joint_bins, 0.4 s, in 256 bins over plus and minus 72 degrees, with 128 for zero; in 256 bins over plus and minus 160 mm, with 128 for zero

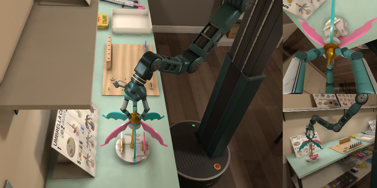R joints -19 37 85 4 -77 -169, 603 215 282, 2 21 -98, -98 -21 -6, 33, tips 0 -25 152, 21 12 153, -21 12 152. Torso joints 833. Base. Camera 881 903 1183, -27 -63 -72, -94 32 7

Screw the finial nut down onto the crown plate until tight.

128 128 128 128 128 128 53 128 130 128 125 127 128 129 127 128 128 128 128 128
